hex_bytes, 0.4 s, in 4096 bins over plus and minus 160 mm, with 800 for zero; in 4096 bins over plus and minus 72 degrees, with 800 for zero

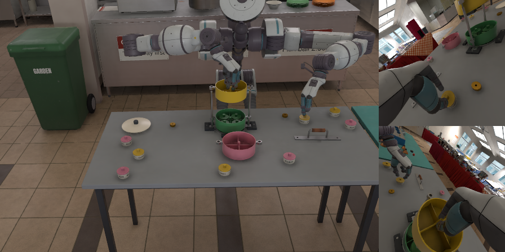R 166 771 1591, 0 100 -3, 63 -2 -77, 0, tips 22 43 153, 25 70 155, 9 55 79. L 546 931 1614, -2 100 -5, 53 5 85, 11, tips 22 -36 153, 23 -80 155, 8 -54 93. Camera 1001, -2 53 85, 100 4 0

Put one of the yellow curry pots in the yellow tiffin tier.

80080287D800800800FFF8008008008008008008008008007FF801800800800800E7D800800800800800800800800800
